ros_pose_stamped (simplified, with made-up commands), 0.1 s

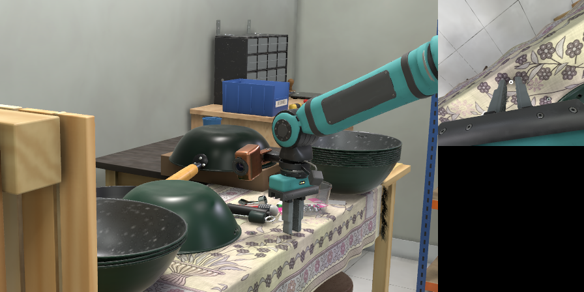R 657 329 19, 0 0 -100, -42 91 0, 18. Camera -719 845 492, 95 -24 -20, -24 -97 2
pose: {position: {x: 0.6572, y: 0.3286, z: 0.0193}, orientation: {x: -0.216, y: 0.976, z: 0.000, w: 0.002}}
gripper: {position: 0.0175}

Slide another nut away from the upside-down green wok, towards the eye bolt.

pose: {position: {x: 0.6602, y: 0.3406, z: 0.0340}, orientation: {x: -0.159, y: 0.987, z: 0.000, w: 0.002}}
